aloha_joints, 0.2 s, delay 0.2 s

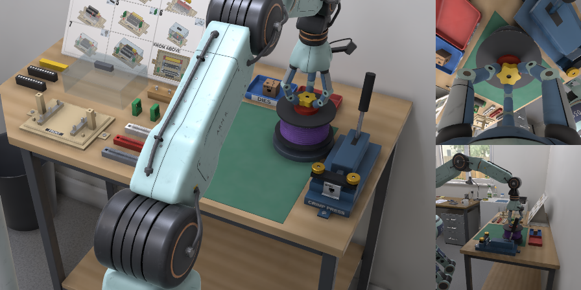R joints 24 48 59 4 66 168, 586 -258 132, 1 0 -100, -98 22 -1, 34, tips 0 -24 146, 22 13 146, -22 13 146. Torso joints 283. Base. Camera -693 -142 1024, 78 5 -63, 6 -100 0
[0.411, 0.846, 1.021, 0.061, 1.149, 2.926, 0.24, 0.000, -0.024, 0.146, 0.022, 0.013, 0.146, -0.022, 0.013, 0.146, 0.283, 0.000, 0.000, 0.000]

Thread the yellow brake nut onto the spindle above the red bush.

[0.412, 0.849, 1.018, 0.062, 1.151, 2.800, 0.26, 0.000, -0.027, 0.146, 0.024, 0.014, 0.146, -0.025, 0.014, 0.146, 0.283, 0.000, 0.000, 0.000]
